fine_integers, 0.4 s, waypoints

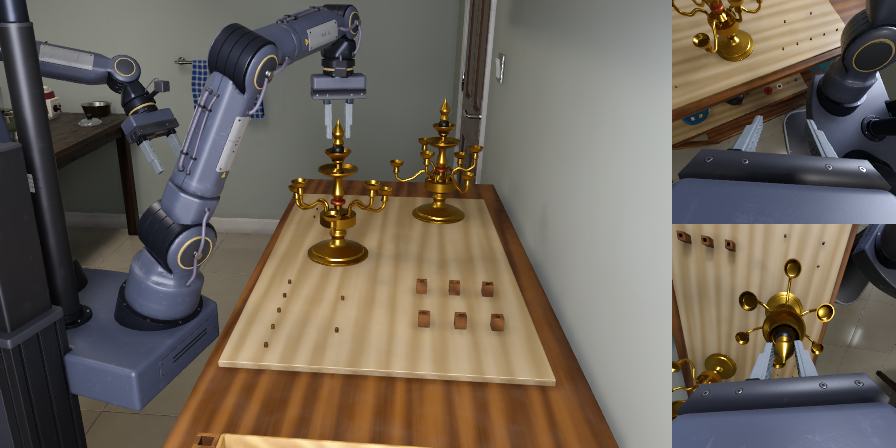R 408 -384 295, 0 0 -100, -48 88 0, 29. L 290 -37 222, -13 -56 -82, -97 24 0, 60. Base. Camera -794 -830 581, 87 33 -36, 35 -94 0
40810,-38366,29546,-7788,30402,-17,2893,28974,-3655,22174,16136,-20583,5128,6035,0,0,0

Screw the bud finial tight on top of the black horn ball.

40724,-38390,29977,-7683,30434,4,3989,28978,-3649,22176,16138,-20584,5127,6034,-2,4,5
